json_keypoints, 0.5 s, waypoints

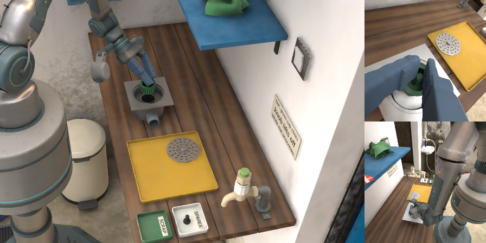R 496 106 969, 42 -63 -65, -82 -58 3, 10. Camera -36 -1185 2176, 33 63 -71, 91 -42 5
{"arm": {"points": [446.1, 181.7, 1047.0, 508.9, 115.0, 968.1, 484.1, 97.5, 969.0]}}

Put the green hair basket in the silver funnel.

{"arm": {"points": [445.3, 180.0, 1025.7, 504.1, 110.5, 946.9, 487.5, 98.8, 947.5]}}
